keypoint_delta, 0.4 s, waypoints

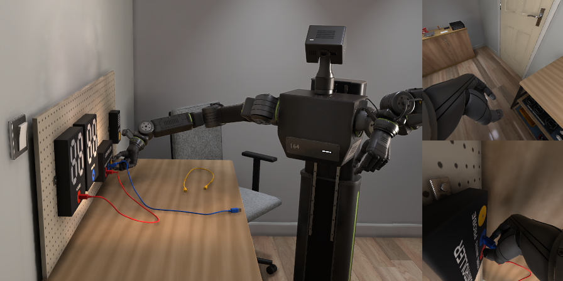R -361 553 1796, -56 4 -83, 5 100 1, 9, tips 13 24 104, 13 54 105, 6 37 62, -8 34 55, -18 33 50. L 397 373 1231, -47 84 29, 12 -26 96, 13, tips 12 -21 104, 13 -57 105, 6 -36 62, -8 -34 55, -18 -32 50. Base. Camera 654, 1 24 97, 100 -3 0

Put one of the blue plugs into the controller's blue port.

R500500500500504500500495500t500500500i499499500m500500500l500500500 L501500499498501497500499505t500500501i500500500r500499500l500500499 B500500500
